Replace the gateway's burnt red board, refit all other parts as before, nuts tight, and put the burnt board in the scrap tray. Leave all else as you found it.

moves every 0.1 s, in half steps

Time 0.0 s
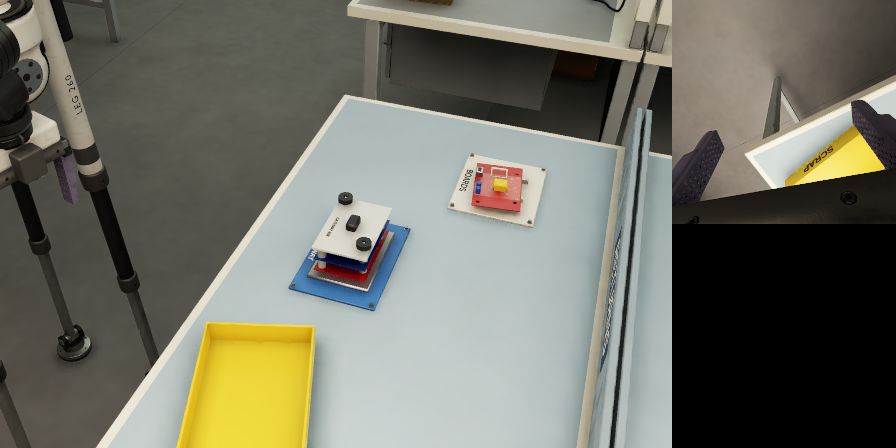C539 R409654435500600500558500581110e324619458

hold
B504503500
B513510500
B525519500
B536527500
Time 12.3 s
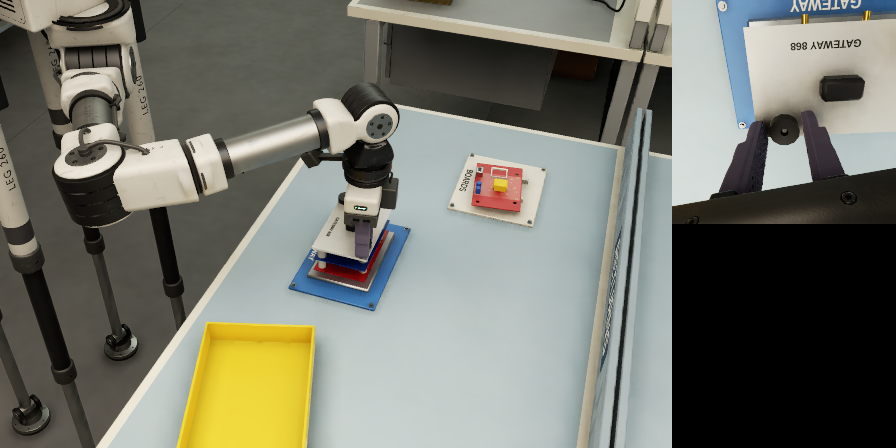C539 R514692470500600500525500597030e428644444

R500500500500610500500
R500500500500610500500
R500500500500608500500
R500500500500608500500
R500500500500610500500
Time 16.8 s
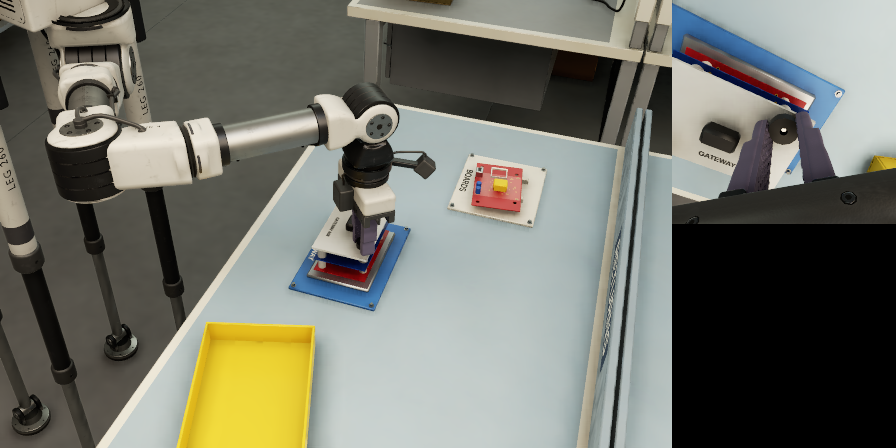C539 R514692469500600500544500410022e427636445

R502500501500390500500
R502500501500388500500
R502500501500388500500
R502500501501390498500
R502500501501390498500
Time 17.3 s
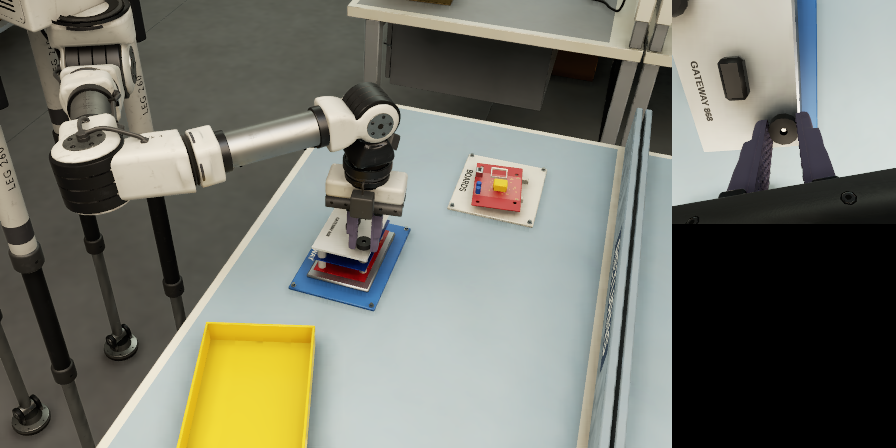C539 R514692469500600500600500491022e427640444

R502500501501390498500
R500500500500390500500
R499500502500390500500
R499500502502390501500
R499500502502390501500e504516500
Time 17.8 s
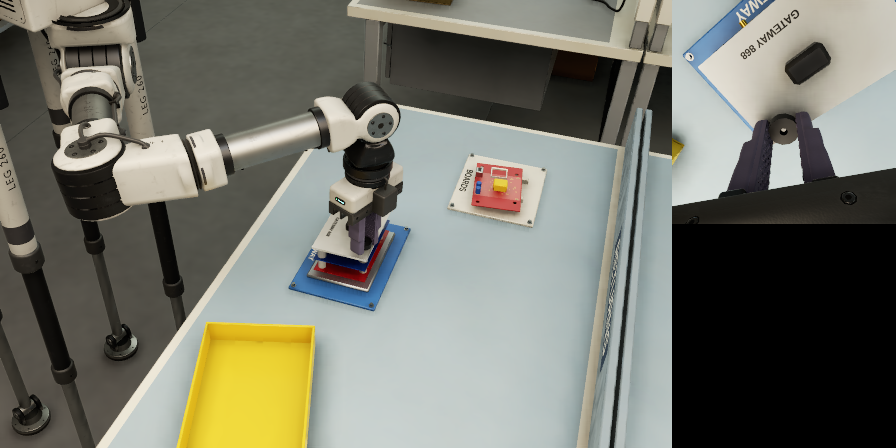C539 R514692469500600500559500581022e428642444

R500500500502390501500
R500500500502396501510
R500500500500434500508
hold
hold
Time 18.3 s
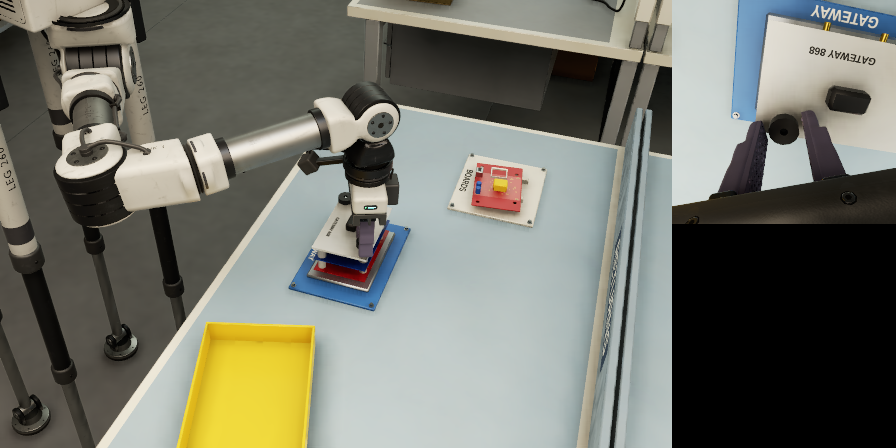C539 R514692470500600499493501600032e428645444

R500500500502500501500
hold
hold
hold
hold
R500500500500546500500
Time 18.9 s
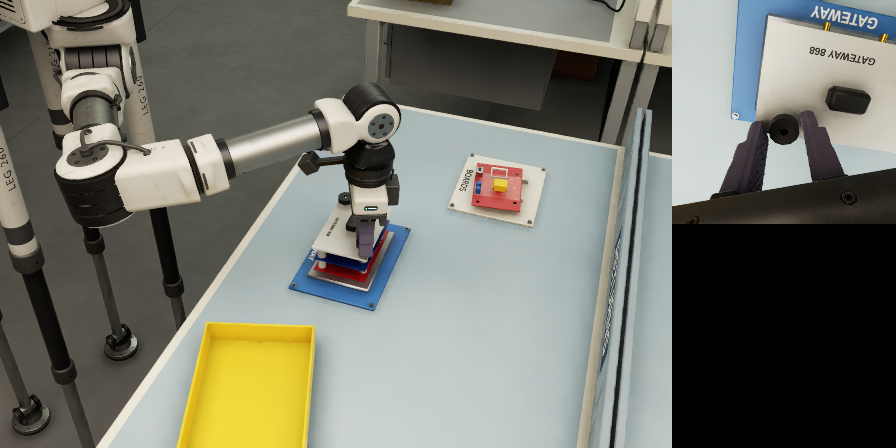C539 R514692470500600500493500600030e428645444

R500500500500592500500
R498500499498608499500
R498500499500608500500
R499500502500608500500
R500500500500610500500e502494501
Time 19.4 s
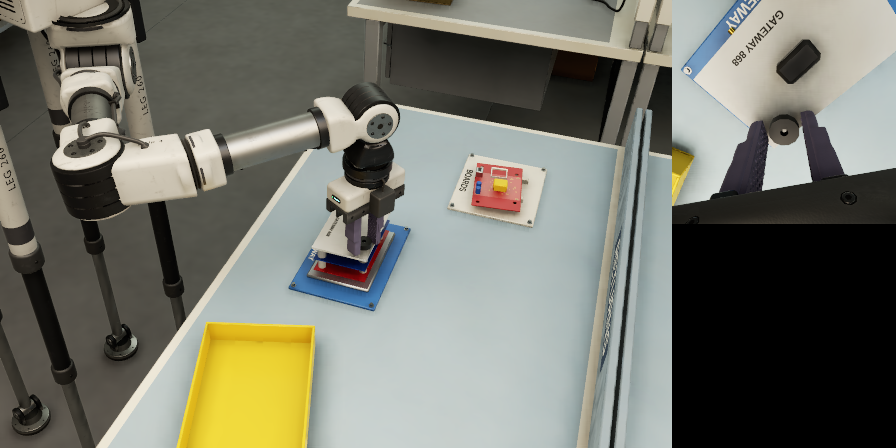C539 R514692470500600500582500557030e427642444

R500500500500610500500
R500500500500608500500
R500500500500608500500
R500500500500610500500
R500500500500610500500
